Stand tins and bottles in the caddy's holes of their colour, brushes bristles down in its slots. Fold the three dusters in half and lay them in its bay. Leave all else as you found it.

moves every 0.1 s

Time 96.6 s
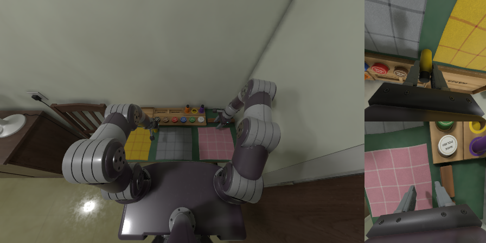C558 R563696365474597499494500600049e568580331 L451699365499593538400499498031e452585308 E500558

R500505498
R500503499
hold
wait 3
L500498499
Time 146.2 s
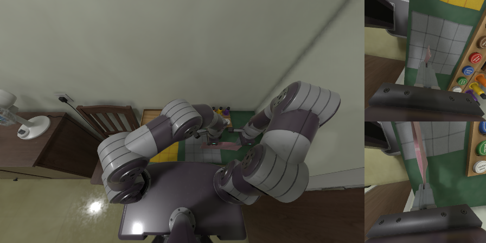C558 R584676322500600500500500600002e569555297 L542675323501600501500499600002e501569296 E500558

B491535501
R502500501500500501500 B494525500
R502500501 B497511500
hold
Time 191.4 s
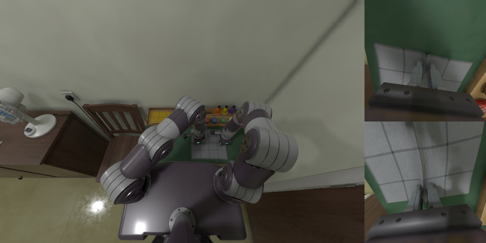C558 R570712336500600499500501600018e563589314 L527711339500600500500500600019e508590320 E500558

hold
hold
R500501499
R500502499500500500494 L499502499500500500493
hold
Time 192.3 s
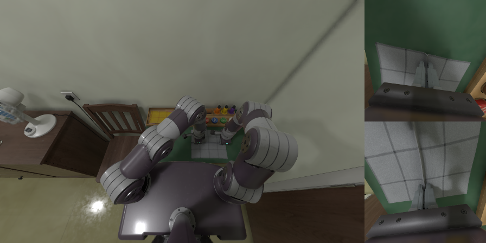C558 R570712337500600500500500600007e563589314 L527711339500600501500499600008e508590320 E500558

L499502499500500500497
hold
L499502499500500500506
hold
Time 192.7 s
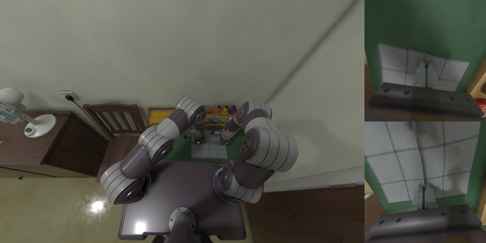C558 R570712337500600500500500600007e563589314 L527711339500600501500499600007e508590320 E500558

hold
R499499500 L499499500
hold
hold
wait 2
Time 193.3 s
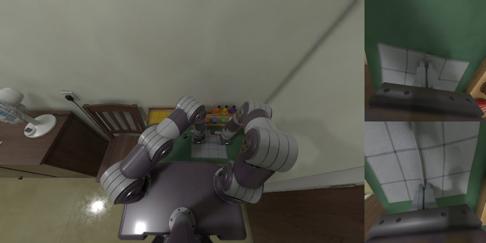C558 R570712336500600499500501600006e563589314 L527711339500600501500499600007e508590320 E500558

R499499499500500500497 L499500499500500500497
R499500499
hold
hold
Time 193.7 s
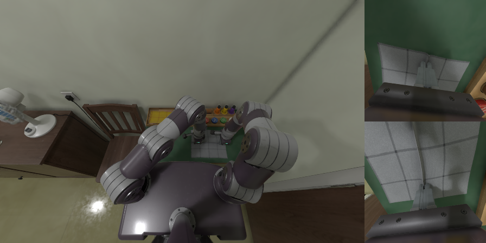C558 R570712336500600499500501600002e563589314 L527711339500600501500499600003e508590320 E500558

hold
L500500499500500500497
hold
hold
R500498499 L499498499500500500504
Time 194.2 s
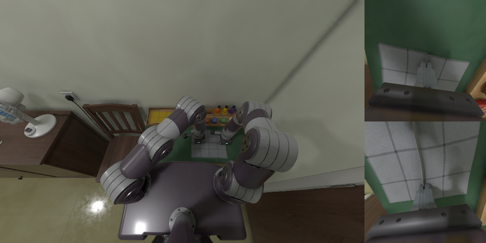C558 R570712336500600499500501600002e563589314 L527711339499600500500500600002e508590320 E500558

R500496499 L499496499
R499490499 L499491499
R499484499 L499485499
R499479499 L499479499
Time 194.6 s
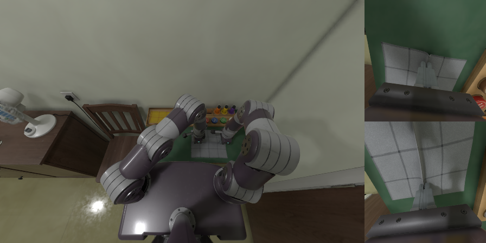C558 R570708336500600500500500600002e563586312 L527707339499600501500499600002e507587319 E500558

R499475499 L499475499
R499472499 L500472500
R499471499 L500471499500500500500
R499470500 L500471499
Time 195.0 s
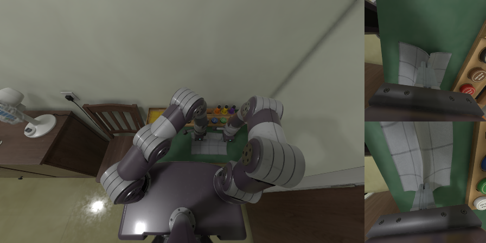C558 R570697336500600500500500600002e561576308 L527696339500600501500499600002e504577316 E500558

R499471499 L499471499
R499471499 L499471500
R499471499 L499472500
R499472500 L499473499
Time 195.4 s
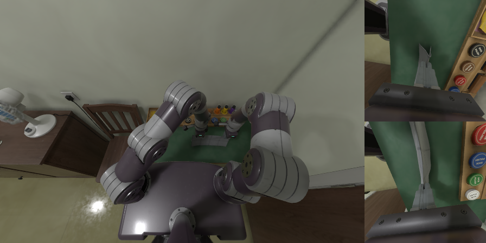C558 R570686336500600500500500600002e560567302 L527685339500600501500499600002e501567313 E500558

R499474499 L499474499
R499478499e498484494 L499478499e496492496
R499483499e500486499 L499483499e498495497
R500489499e500491500 L500488500
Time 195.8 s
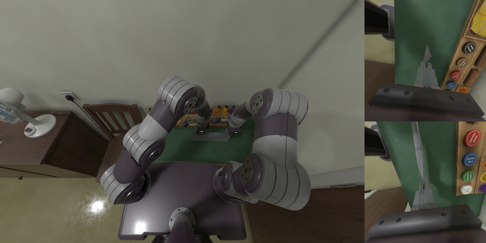C558 R570674337500600500500500600002e559560299 L527674339499600500500500600002e498561310 E500558

R499494499e500494501 L499493500e499498499
R499497500 L499497499
hold
hold
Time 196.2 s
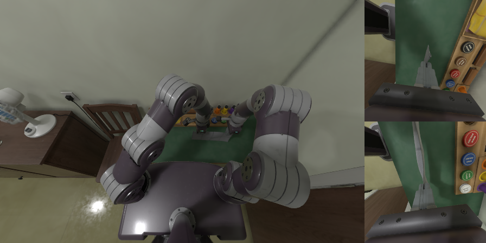C558 R570673337500600499500501600002e559558299 L527672339499600501500499600002e497560309 E500558

hold
hold
hold
hold
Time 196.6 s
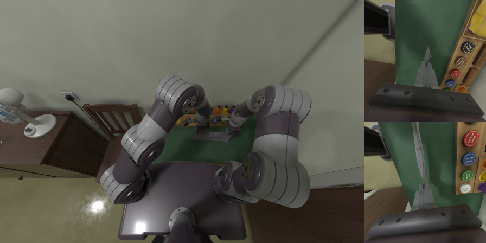C558 R570673337500600499500501600002e559558299 L527672339499600501500499600002e497560309 E500558

hold
hold
hold
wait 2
R498499499 L498499499
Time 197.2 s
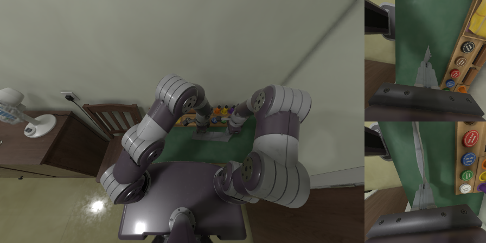C558 R570673337500600499500501600002e559558299 L527672339499600501500499600002e497560309 E500558

R497499499 L497499499
R494499500 L494499500
R490499501 L490499501
R486498502 L486499502
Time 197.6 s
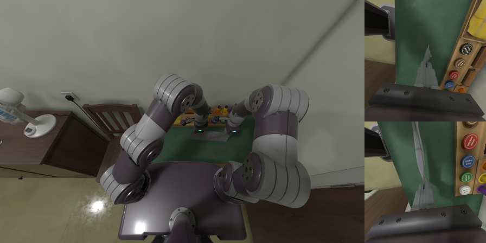C558 R567673337500600499500501600002e557558299 L524672340500600501500499600002e496559309 E500558

R482498502 L482499502
R477499503 L477499503
R473499504 L474499504
R470499505 L470499504
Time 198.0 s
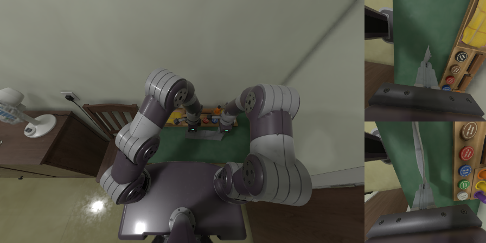C558 R557673339501600499500501600002e553558300 L514672342500600501500499600002e491557311 E500558

R467499506 L467499505
R464499506 L464499506
R462499507 L462499506
R461499507 L462499506
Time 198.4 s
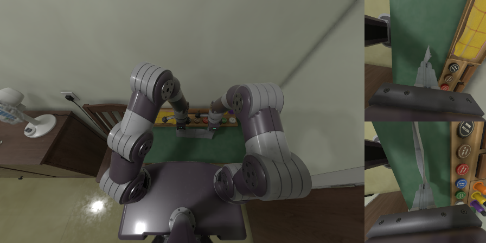C558 R542673342501600499500501600002e546559302 L498672345500600501500499600002e482555314 E500558

R461499507 L462499506
R461499507 L461499506
R461499507 L462499507
R462499508 L463499508
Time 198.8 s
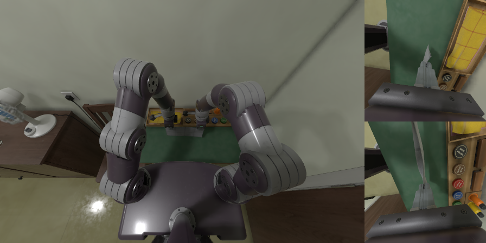C558 R527673345501600499500501600002e538560304 L484672348500600501500499600002e473553317 E500558

R462499510 L463499509
R463499513 L464499512
R465500514 L465500515500500500500
R466500518 L466500518
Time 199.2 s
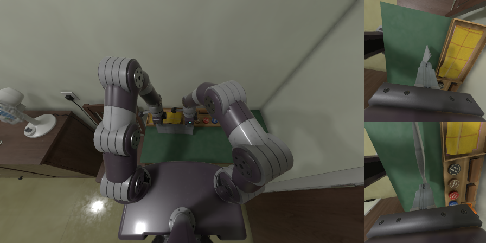C558 R509673351501600499500501600002e530564308 L466672354500600500500500600002e462554320 E500558

R468500522 L469500520
R471500525502500501500 L472499525502500501500
R475500528504500501500 L475500528504500501500
R479499531507500501500 L478500530507500501500
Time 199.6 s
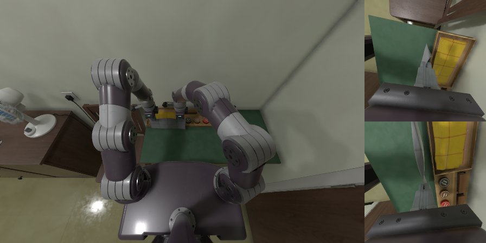C558 R497673363501600503500497600002e523570314 L453672365500600504501496600002e455557324 E500558

R483500533510500501500 L482500533510500500500
R487500535512500501500 L486500535512500500500
R490500537514500500500 L490500537513500501500
R494500538514500500500 L493500537514500501500
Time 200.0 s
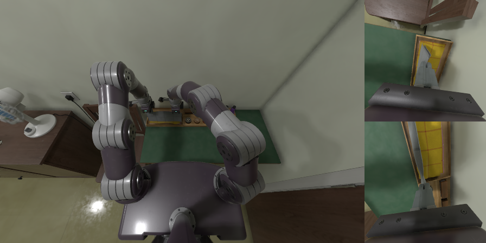C558 R491674378501598520500480598002e519576318 L447673381500598520501480598002e450561327 E500558

R497500538514500500500 L496500537514500500500
R499500536514500500500 L498500536513500500500
R500500534513500500500 L500500534512500500500
R501499532511500500500 L500500531511500500500
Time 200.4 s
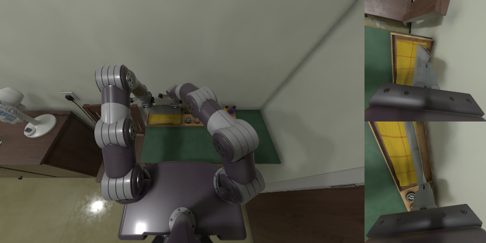C558 R490674394501593537500463593002e518582321 L446673397500593538501462593002e449566330 E500558

R501499529509499500500 L500499528509500500500
R501499524507499500500 L501499524507500500500
R501499519505500500500 L501499519505500500500
R502499514504500500500 L501499514504500500500
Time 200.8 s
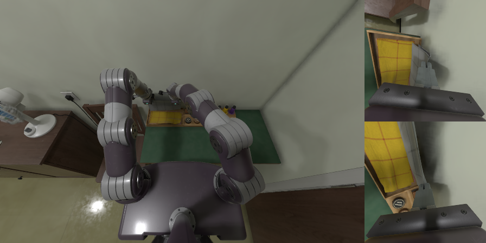C558 R489675404501589545499455589002e517588324 L445674406500589545501455589002e449571333 E500558

R502499509503500500500 L501499509503500500500
R501499505 L501498505
R501499502 L501499502
hold
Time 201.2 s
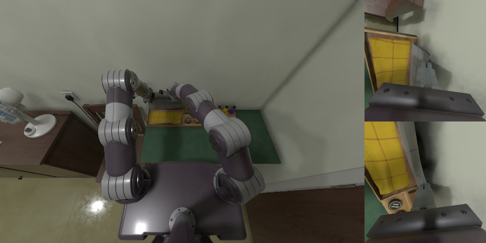C558 R489675407500589546499454589002e517590326 L446674409500588547501453588002e449572334 E500558

L501499499
hold
hold
hold
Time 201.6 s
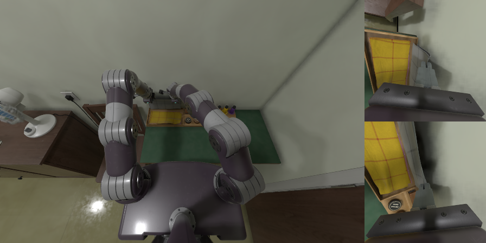C558 R489675406500589546499454589002e517590326 L446674409500588547501453588002e449572334 E500558

hold
R503499499 L502499498
hold
hold
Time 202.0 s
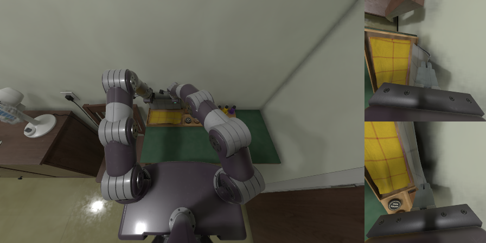C558 R490675407500589546499454589002e518590326 L446674409500588547501453588002e449572334 E500558

hold
hold
hold
hold
